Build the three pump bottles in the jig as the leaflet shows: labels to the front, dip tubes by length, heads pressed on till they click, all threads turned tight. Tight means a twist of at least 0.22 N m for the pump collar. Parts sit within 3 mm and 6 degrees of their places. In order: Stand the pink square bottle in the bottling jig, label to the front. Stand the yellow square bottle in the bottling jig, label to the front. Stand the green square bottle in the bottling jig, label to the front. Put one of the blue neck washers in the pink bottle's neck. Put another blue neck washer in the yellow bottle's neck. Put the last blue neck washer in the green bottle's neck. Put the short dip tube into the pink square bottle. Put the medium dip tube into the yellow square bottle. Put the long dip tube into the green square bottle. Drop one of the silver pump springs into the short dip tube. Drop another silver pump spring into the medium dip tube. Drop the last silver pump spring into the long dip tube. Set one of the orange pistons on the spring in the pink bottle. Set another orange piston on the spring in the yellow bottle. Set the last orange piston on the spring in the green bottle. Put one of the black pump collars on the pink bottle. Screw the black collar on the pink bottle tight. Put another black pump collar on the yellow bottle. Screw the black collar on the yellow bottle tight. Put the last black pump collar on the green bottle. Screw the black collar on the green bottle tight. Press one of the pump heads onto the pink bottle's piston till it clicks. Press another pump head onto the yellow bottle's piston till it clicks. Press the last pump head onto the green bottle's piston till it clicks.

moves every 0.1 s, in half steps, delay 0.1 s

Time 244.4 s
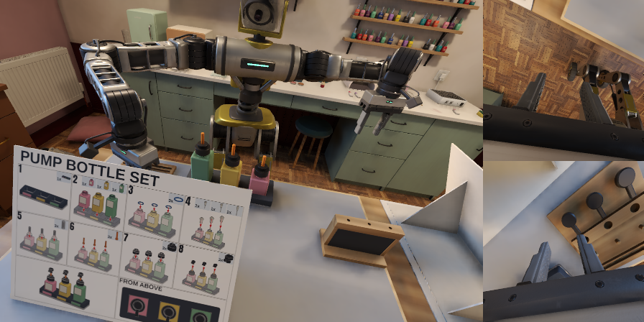C538 R446611351500600500408500539040e408552412 L612581403500600500400500495052e651548460

R477544493500446500500
R491538498499476502500
R500522500
hold
hold
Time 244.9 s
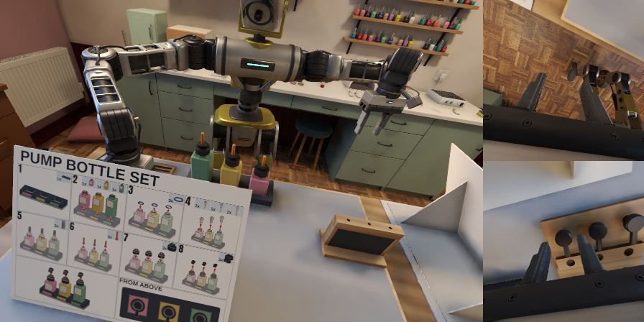C538 R443618350500600500401500515040e408555413 L612581403500600500400500495052e651548460

R500516500
R498532499
R500536500501500498500
R500526500
R499514502
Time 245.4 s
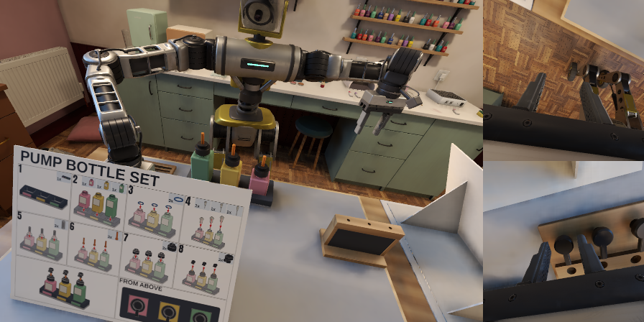C538 R443625350500600500401500515040e409557412 L612581403500600500400500495052e651548460

R500504500
hold
R500500500500500500478
R500500500
hold
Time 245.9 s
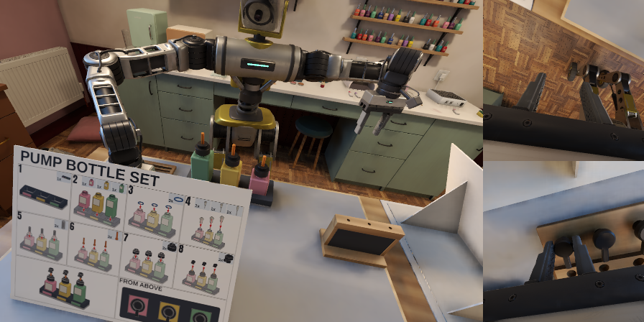C538 R443626350500600500401500515026e409558412 L612581403500600500400500495052e651548460

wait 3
R501478498
R507456498
R535442496e510474485
R566442492e525474471
R593446486e541478456 Le500498500
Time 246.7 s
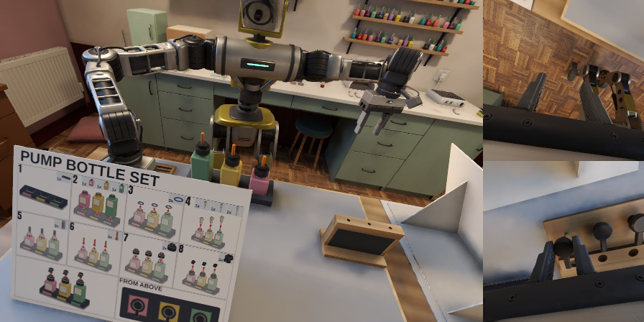C538 R448616350500600500401500515026e411553409 L612581403500600500400500495052e651547460

R604456485
R607458488
R609456492
R609456500
R607458509
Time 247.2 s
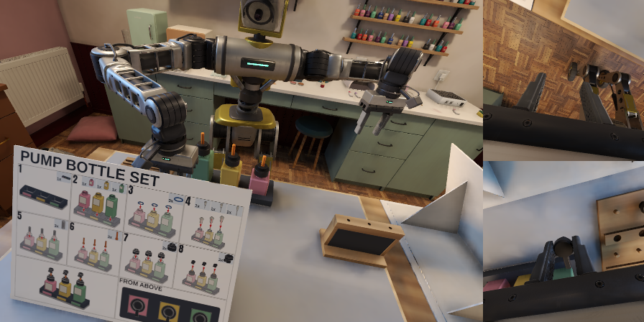C538 R477603347500600500401500515026e428548396 L612581403500600500400500495052e651548460

R605456520
R603456532500498500500
R599456545
R594458554
R590458558
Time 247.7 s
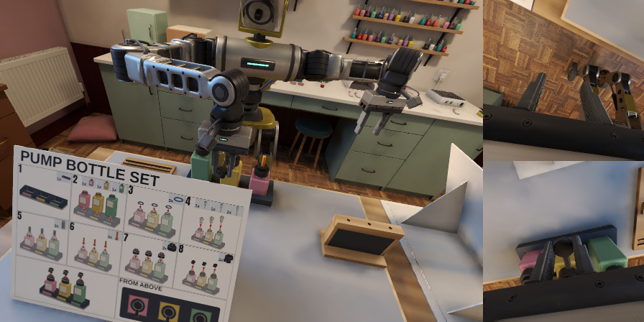C538 R505591356500600500401500514026e444543390 L612581403500600500400500495052e651548460

R589462560e557472489
R584470558e558474492
R573482553
R545506534
R518526513
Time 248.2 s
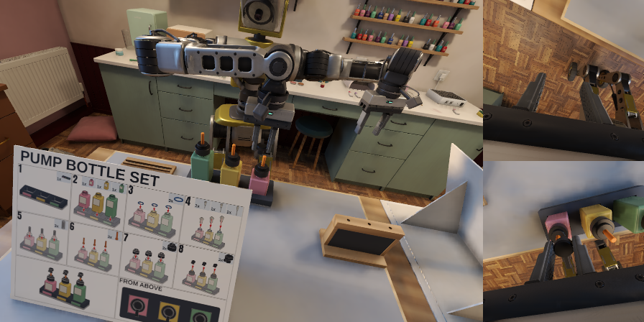C538 R527583371500600500401500514026e458538388 L612582403500600500400500495052e651548460

R504522501
hold
hold
R498500499
hold
hold
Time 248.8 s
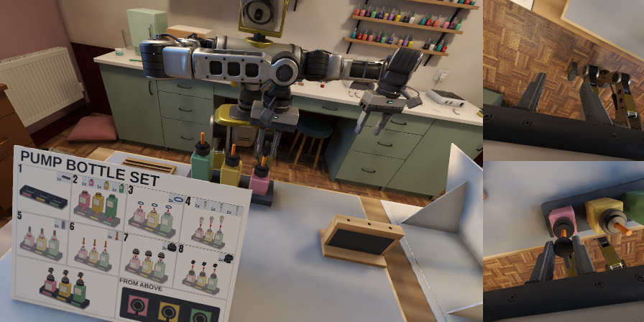C538 R528587371500600500401500514026e458539387 L612581403500600500400500495052e651548460

hold
R498500499
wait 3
R502504501
R502508501
R502510504
R500510503
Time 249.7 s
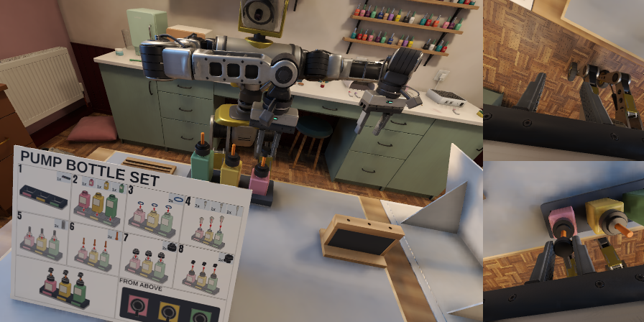C538 R528588372500600500401500514026e458540387 L612581403500600500400500495052e651548460

R500512500
R500510500
R500506500500498500500
R500500500500500500500
hold
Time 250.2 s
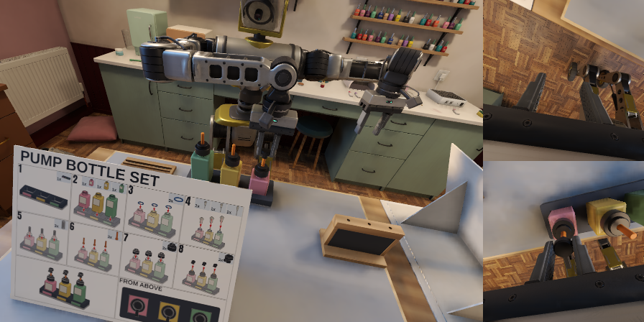C538 R528589372500600500401500514026e458540387 L612581403500600500400500495052e651548460

hold
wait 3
R500504500
R500510500
R500514500
R500518500
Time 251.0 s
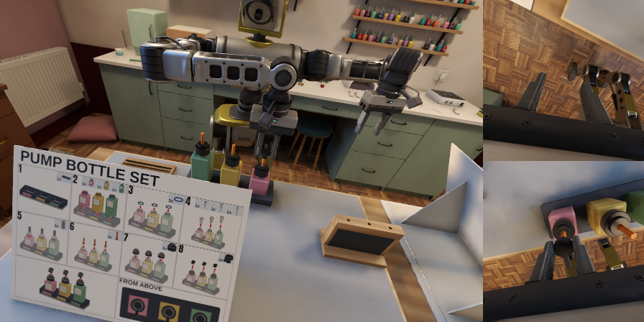C538 R528590372500600500401500514026e458541387 L612581403500600500400500495052e651547460

R499522502
R499522502
R498524499
R498528499
R497532500
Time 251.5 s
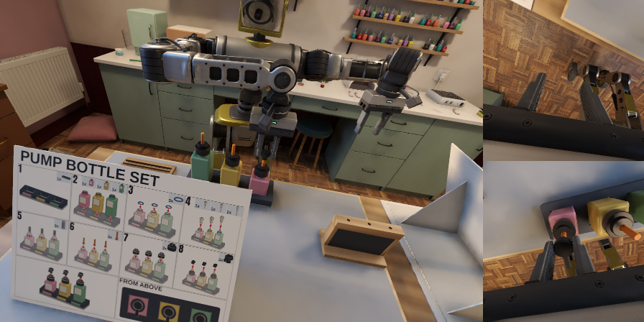C538 R529591372501600499401501514026e458542387 L612581403500600500400500495052e651547460

R497536500502498501500
hold
hold
R497520500
R497514500
R498506499
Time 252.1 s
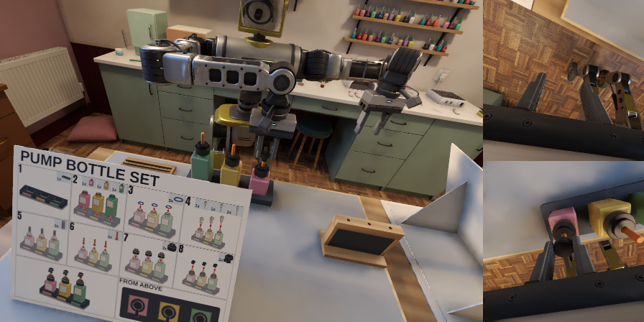C538 R529592372501600499401501513026e458542387 L612582403500600500400500495052e651548460

R498502499
R498500499
R497500500500500500512
hold
R500500500
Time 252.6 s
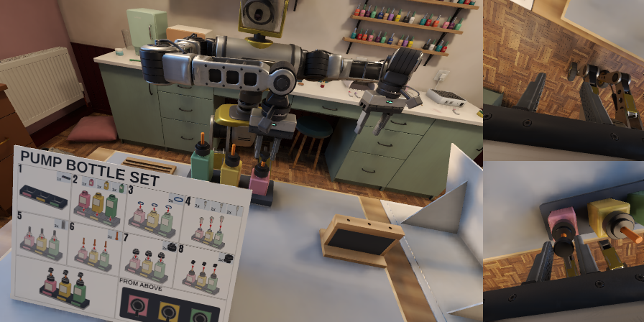C538 R528592372501600500401501513038e457542387 L612581403500600500400500495052e651548460

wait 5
R503500500
hold
hold
hold
R499480502
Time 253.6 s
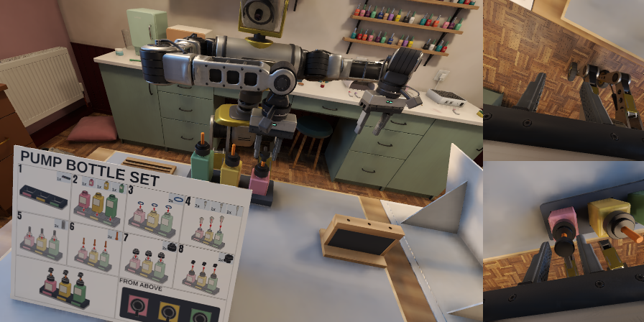C538 R529592372501600500401501513038e458542387 L612581403500600500400500495052e651548460

R496458499
R472446489
R443452479
R416484471
R402520467
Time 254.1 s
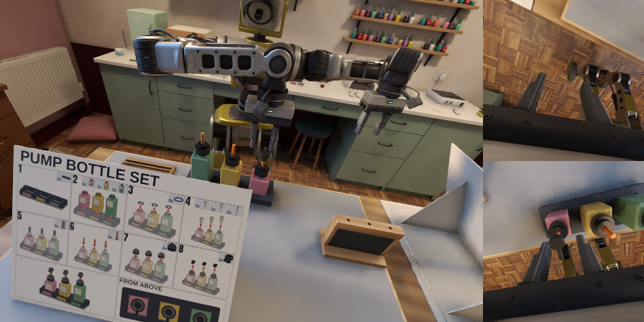C538 R520581369501600500401501513038e449538389 L612581403500600500400500495052e651548460

R399536464
R397538465
R395538468
R395538471
R395538474
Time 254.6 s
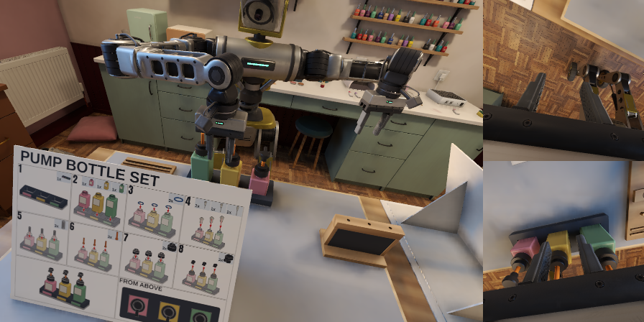C538 R492591359501600500401501513038e427545397 L612581403500600500400500495052e651548460

R395536477
R393538483e446512540
R393538486
R392536490
R392536493502502501500
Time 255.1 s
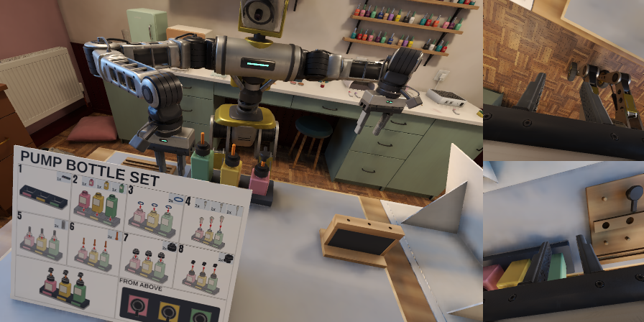C538 R462601354501600500401501513038e412549408 L612581403500600500400500495052e651548460

R391536494
R393538494
R405542496
R420546497
R452544497
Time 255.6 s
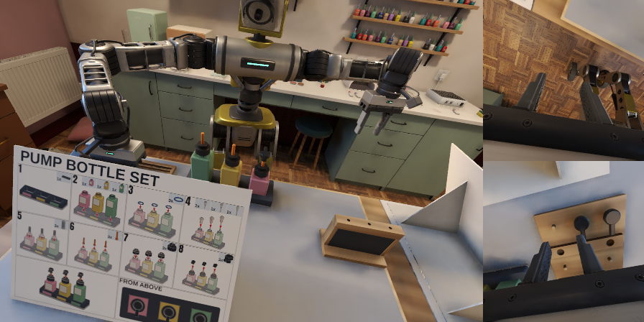C538 R434612352501600501401500514038e404553418 L612581403500600500400500495052e651548460

R482536500
R497522500
hold
hold
hold
